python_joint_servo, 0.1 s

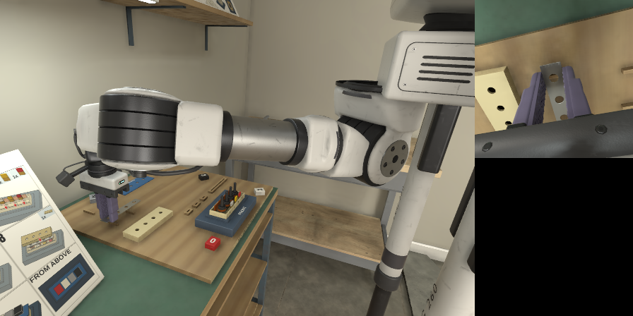R joints -50 100 105 90 80 75 52, 795 64 50, 0 0 -100, 100 1 0, 21. Torso joints 680. Base. Camera 275 495 450, 35 -87 -36, -92 -39 5
arm.servo_j([-0.868, 1.738, 1.836, 1.571, 1.401, 1.307, 0.904])
arm.gripper.move(0.021)
torso.move(0.680)
base.move(0.000, 0.000, 0.000)

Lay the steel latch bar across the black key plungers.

arm.servo_j([-0.910, 1.804, 1.785, 1.694, 1.359, 1.336, 0.825])
arm.gripper.move(0.015)
